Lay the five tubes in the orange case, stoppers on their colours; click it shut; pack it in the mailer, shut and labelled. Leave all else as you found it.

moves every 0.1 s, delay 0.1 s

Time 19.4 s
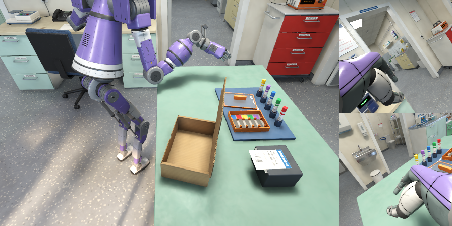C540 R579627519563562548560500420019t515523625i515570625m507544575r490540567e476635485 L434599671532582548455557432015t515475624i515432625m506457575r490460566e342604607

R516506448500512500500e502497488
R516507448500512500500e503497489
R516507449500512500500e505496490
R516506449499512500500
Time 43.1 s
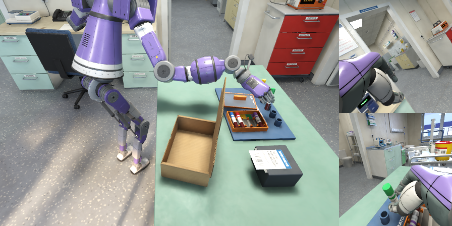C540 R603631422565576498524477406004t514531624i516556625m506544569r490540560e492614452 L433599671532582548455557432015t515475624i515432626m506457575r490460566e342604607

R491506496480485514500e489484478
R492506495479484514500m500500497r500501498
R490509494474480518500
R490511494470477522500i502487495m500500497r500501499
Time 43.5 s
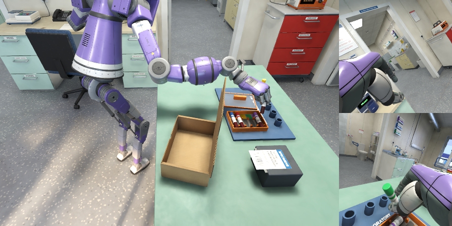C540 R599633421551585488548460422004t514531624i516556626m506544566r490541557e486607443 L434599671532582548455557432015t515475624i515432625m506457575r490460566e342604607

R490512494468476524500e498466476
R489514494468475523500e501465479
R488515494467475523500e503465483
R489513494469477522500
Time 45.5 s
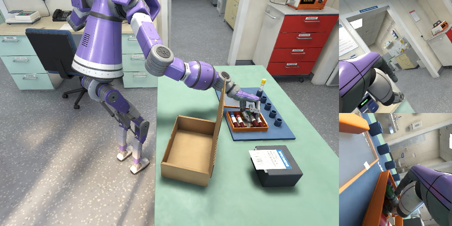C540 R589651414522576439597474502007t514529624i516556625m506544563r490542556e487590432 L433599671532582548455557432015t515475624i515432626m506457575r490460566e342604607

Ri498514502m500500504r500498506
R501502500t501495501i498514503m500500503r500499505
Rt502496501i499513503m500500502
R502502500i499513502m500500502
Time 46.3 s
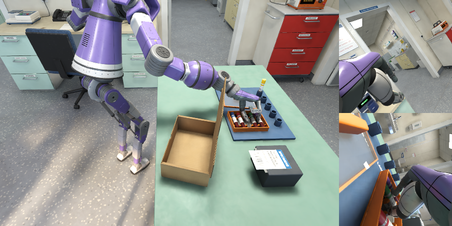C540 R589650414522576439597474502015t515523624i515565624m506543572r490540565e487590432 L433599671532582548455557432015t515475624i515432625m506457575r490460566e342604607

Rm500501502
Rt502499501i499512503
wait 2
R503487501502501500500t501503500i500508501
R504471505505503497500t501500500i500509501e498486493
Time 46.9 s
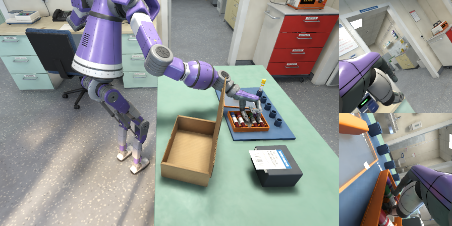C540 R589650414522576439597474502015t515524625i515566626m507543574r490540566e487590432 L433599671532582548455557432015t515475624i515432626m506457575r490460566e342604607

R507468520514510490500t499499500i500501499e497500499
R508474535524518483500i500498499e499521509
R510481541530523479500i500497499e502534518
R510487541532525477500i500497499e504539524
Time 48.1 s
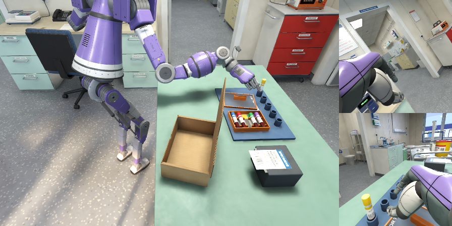C540 R602636458570572500516484403018t515523624i515570625m507544574r490540566e492623466 L434599671532582548455557432015t515475624i515432626m506457575r490460566e342604607

R521515513510507492500
R524518505504502497500t500502500i500498500
R519514500t500504500i500496500
R511508500i500496500
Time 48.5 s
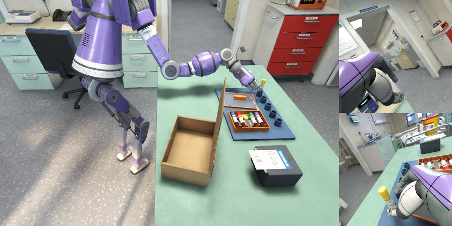C540 R610641465579562502502500400018t515523624i515570625m507544574r490540566e499624479 L434599671532582548455557432015t515475624i515432626m506457575r490460566e342604607

Rt500504500i500496500
R501501500t499503500i500496500
Rt499503500i500496500
Rt499503500i500495500
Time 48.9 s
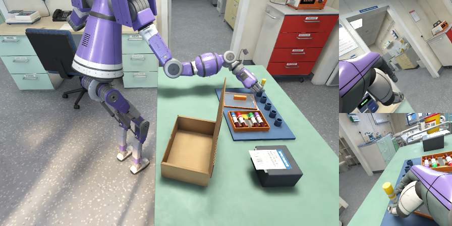C540 R614644465579561502502500400011t515528624i515565625m507544574r490540566e501623480 L433599671532582548455557432015t515475624i515432626m506457575r490460566e342604607

Rt500503500i500495500
Rt500503500i500495500
Rt500503500i500495500
Rt500501500i500497499
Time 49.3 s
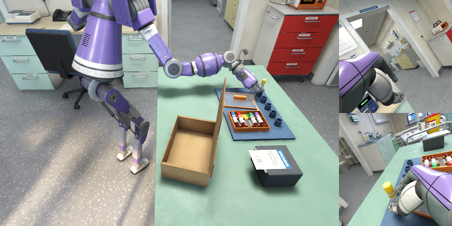C540 R614644465579562502503500400006t515531624i515560626m507544574r490540566e501623480 L434599671532582548455557432015t515475624i515432626m506457575r490460566e342604607

Rt501506498i501493497m500500498r500501499
R500498500t502511497i502489496m500500497r500500497
R500485500t502513496i502489496m500500497
R498472499499500501500t501513496i502489496m500500497r500500497
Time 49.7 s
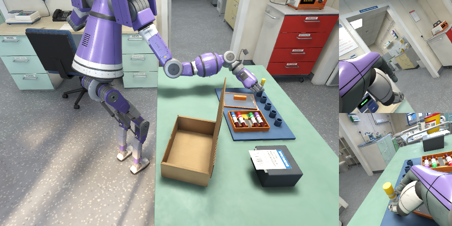C540 R614644465579562502503500400004t515532624i516558625m507544573r490540564e501623480 L434599671532582548455557432015t515475624i515432626m506457575r490460566e342604607

R490470499495496504500m500500497r500500497e497497486
R480476498490491509500m500500497e490499475
R473483492484486514500t501511497i501490497m500500497r500501497e483497465
R470491484479481518500t501512496i501489496m500500497r500501497e479492457
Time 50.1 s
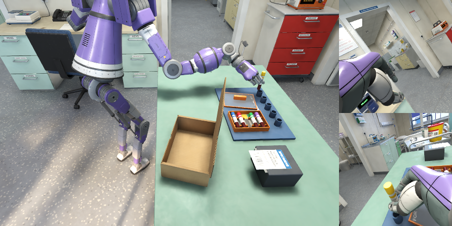C540 R611634464576565502507495400003t515533624i516557625m507544569r490540561e500622474 L434599671532582548455557432015t515475624i515432626m506457575r490460566e342604607

R475498473476478521500t502513496i502488496m500500497e480483451
R482506464474476523500i502487495m500500497r500501498e483475449
R486509458472475524500t501512497i502488496m500500497r500501498e485469451
R487509458473476523500t501510498i502490497e487467458
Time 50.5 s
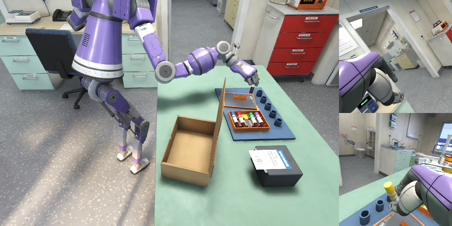C540 R598632453551586495545468416003t515533624i516557625m507544565r490541558e491616454 L434599671532582548455557432015t515475624i515432626m506457575r490460566e342604607

R487509460474476523500t501509498i501492498m500501498r500501499e489465463
R486510459473476524500t501508498i501493498e490463467
R486511459473476523500t501509497i501491497e492463472
R486512459473476523500t501510497e494463476
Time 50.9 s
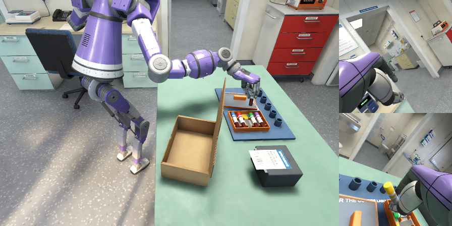C540 R591637435524593472581465454004t515533624i516558626m507545563r490543556e486601438 L433599671532582548455557432015t515475624i515432626m506457575r490460566e342604607

R485513459472476524500t501511497i502489496e495463480
R486511463475478521500t501513496i502487495e500468486
R491506476484486514500
R497502492
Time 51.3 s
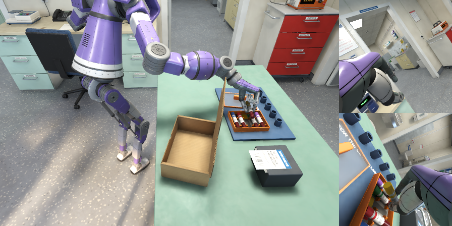C540 R584641418510583445598484493003t515533624i516557625m507545563r490543556e484585429 L434599671532582548455557432015t515475624i515432626m506457575r490460566e342604607

Rt502514496
R500500500500500500500
hold
R500502500
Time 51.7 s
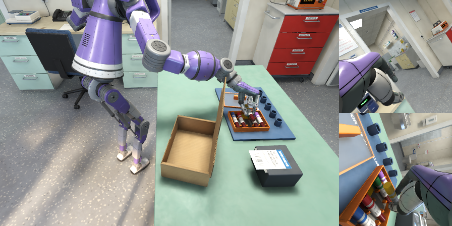C540 R583642414508579439600492502003t515533624i516557625m507545563r490543556e485583428 L434599671532582548455557432015t515475624i515432626m506457575r490460566e342604607

R501512500
R502521501
R502521501
R501515500t501510497i501491497
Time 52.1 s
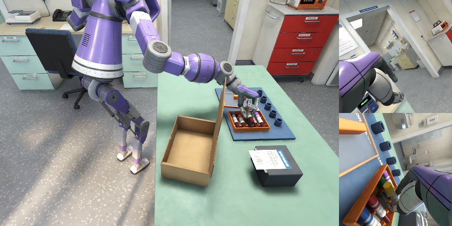C540 R583647414507578438600492502003t515533624i516557625m507545563r490543556e486586430 L433599671532582548455557432015t515475624i515432626m506457575r490460566e342604607

R500508500t500503499i500497499
Rt500499500i500501500
Rt501498500
Rt501497500i500502500
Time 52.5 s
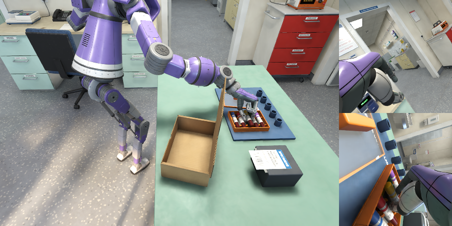C540 R584650414508578438600491502003t514534624i516558625m507545563r490543556e486588431 L433599671532582548455557432015t515475624i515432625m506457575r490460566e342604607

Rt501496500i500503500
Rt501493501i499507500m500500502r500499502
Rt501491501i499509500r500499505
Rt501490502i498510501m500499507r500499505
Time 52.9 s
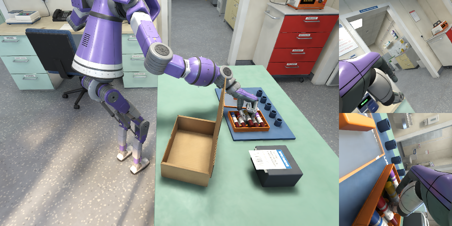C540 R584650414508578438600491502003t514533623i516558624m507545563r490543556e486588431 L433599671532582548455557432015t515475624i515432626m506457575r490460566e342604607

Rt501488502i498512502m500497506r500499506
Rt501487502i498513502m499499507r500499505
R499500500t501486503i498514503m499500505r500499504
R500498500t502484503i498515503
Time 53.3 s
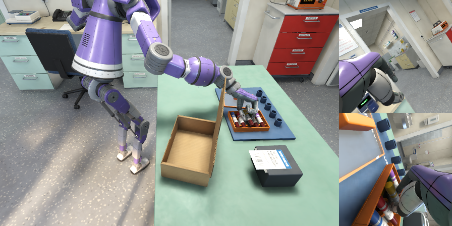C540 R584650414508578438600491502002t515533623i516559623m507543570r490541563e486588431 L433599671532582548455557432015t515475624i515432626m506457575r490460566e342604607

Rt502483503i498516503m500500502r500500501
Rt502483503i498516503r500500501
Rt502483502i498516502m500500501
Rt503483502i498517503
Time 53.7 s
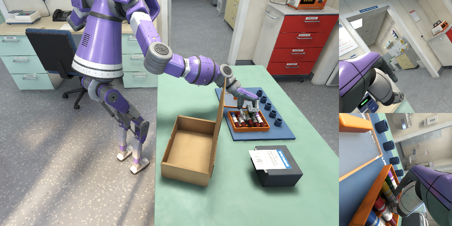C540 R584649414508578438600491502007t514531624i515562624m506543573r490541566e486587430 L433599671532582548455557432015t515475624i515432626m506457575r490460566e342604607

Rt503482502
Ri498517503
Rt504482502i498518502
Rt505481502
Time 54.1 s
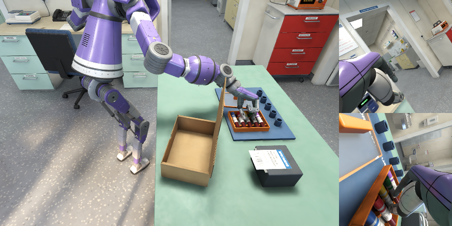C540 R584648414508578438600491502009t514529624i515563625m506543574r490540566e486587430 L433599671532582548455557432015t515475624i515432625m506457575r490460566e342604607

R499503499t505480501i499519501
R499491499i498520501
R499480500501502500500t505478501i499521501
R499474507502506498500t504482500i500507500
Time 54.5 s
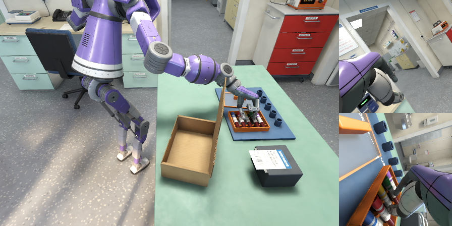C540 R584648414508578438600491502014t514526624i515567625m506543574r490540566e486586430 L433599671532582548455557432015t515475624i515432626m506457575r490460566e342604607

R500470515504511496500t499502500i501491499e504496500
R501470521506516495500t497514499i501487499e511497503
R502473522506517496500t497516499i501489499
R502484514503510498500
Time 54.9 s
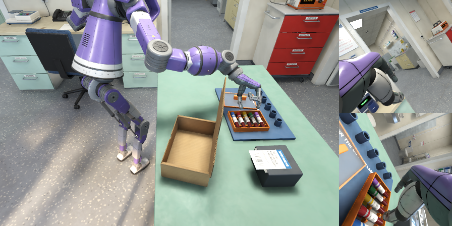C540 R584635420503582442598487486031t517513625i515575626m506543574r490540566e487584430 L433599671532582548455557432015t515475624i515432626m506457575r490460566e342604607

R500495505501503499500t499505500
hold
hold
R501500500
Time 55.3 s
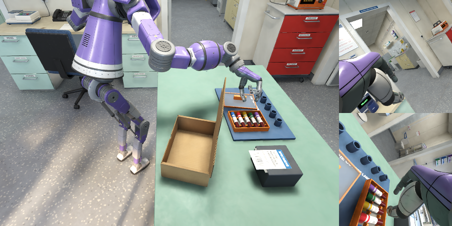C540 R584631424500583445596485476018t515524624i515570625m506543574r490540566e490585431 L434599671532582548455557432015t515475624i515432626m506457575r490460566e342605607

hold
hold
hold
hold
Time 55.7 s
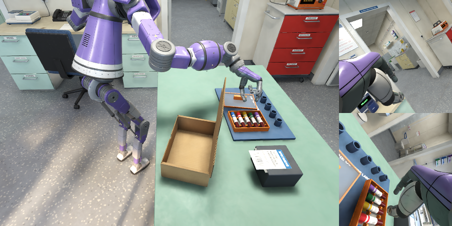C540 R584631424500583445596485477017t515524624i515570625m506543574r490540566e490584431 L434599671532582548455557432015t515475624i515432626m506457575r490460566e342605607

hold
hold
hold
hold
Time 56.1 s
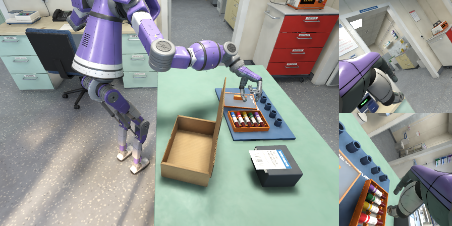C540 R584631424500583445596485477017t515524624i515570625m506543574r490540566e490584431 L434599671532582548455557432015t515475624i515432626m506457575r490460566e342605607

hold
hold
hold
hold
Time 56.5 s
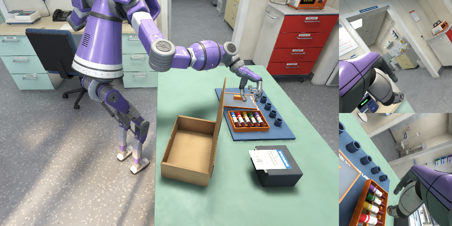C540 R584631424500583445596485477017t515524624i515570625m506543574r490540566e490584431 L434599671532582548455557432015t515475624i515432626m506457575r490460566e342605607

hold
hold
hold
hold
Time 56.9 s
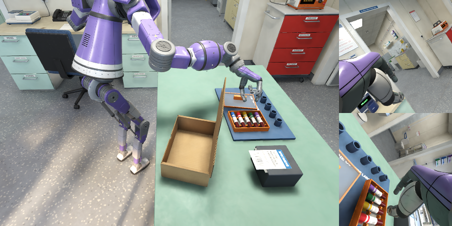C540 R584631424500583445596485477017t515524624i515570625m506543574r490540566e490584431 L434599671532582548455557432015t515475624i515432626m506457575r490460566e342605607

hold
hold
hold
hold
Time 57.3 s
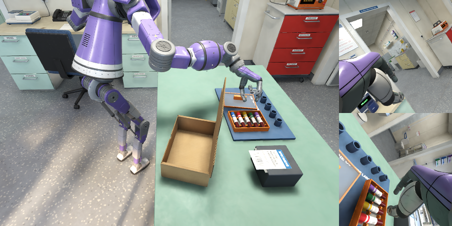C540 R584631424500583445596485477017t515524624i515570625m506543574r490540566e490584431 L434599671532582548455557432015t515475624i515432626m506457575r490460566e342605607

hold
hold
hold
Ri500500501
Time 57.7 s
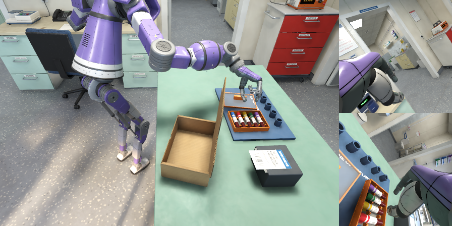C540 R584631424500583445596485477017t515524624i515570625m506543574r490540566e490584431 L434599671532582548455557432015t515475624i515432626m506457575r490460566e342605607

Rt500495501i500507502m500500507
Rt500483502i501518502m499505525
Rt500471501i503528500m498530545
Rt500470498i506526498m499552543
